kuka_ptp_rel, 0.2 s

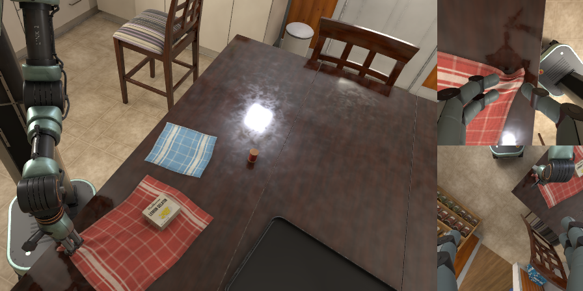R joints 109 -23 5 8 -112 -65, 623 10 1449, 0 0 -100, 0 100 0, 126, tips 0 -75 146, 12 74 147, -12 74 147. L joints 21 -8 76 -6 -99 43, 526 171 964, -2 -3 -100, -75 -66 3, 28, tips 0 23 145, 12 -22 146, -12 -22 146. Torso joints 925. Camera 989 332 1812, -59 30 -75, 34 93 11

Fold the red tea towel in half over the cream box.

R: PTP_REL {A1 0.15, A2 0.00, A3 -0.25, A4 0.05, A5 0.11, A6 -0.01}
L: PTP_REL {A1 -0.24, A2 -0.02, A3 0.18, A4 -0.14, A5 0.25, A6 -7.97}
L: GRIP(28.5)
